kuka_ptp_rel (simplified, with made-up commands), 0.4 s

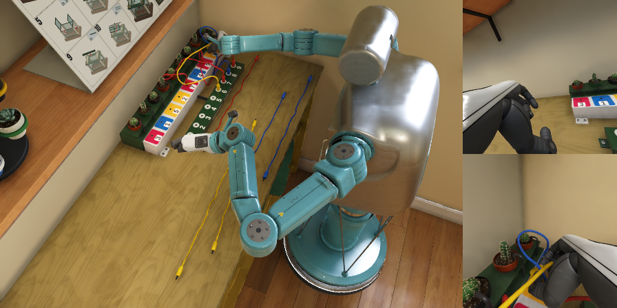R joints 76 21 -61 62 8 -87 134, 744 -294 879, 63 0 -78, 3 -100 3, 1, tips 18 34 106, 18 57 109, 6 43 65. L joints 80 65 -67 131 32 -81 103, 556 266 976, 41 -23 -88, -81 -53 -24, 27, tips 16 -18 106, 16 -76 108, 6 -44 74. Torso joints 224. Base. Camera 129 935 2035, 23 -54 -81, -92 -39 0

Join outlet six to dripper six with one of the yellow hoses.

R: PTP_REL {A1 3.36, A2 1.12, A3 0.26, A4 -1.44, A5 9.34, A6 -0.69, A7 -12.73}
R: GRIP(0.6)
R: SET_middle({middle_x 0.0, middle_y 1.0, middle_z -1.4})
L: PTP_REL {A1 -0.19, A2 -0.01, A3 -0.13, A4 -0.12, A5 -0.19, A6 0.19, A7 0.06}
L: GRIP(27.6)
SET_torso({t1 1.1})
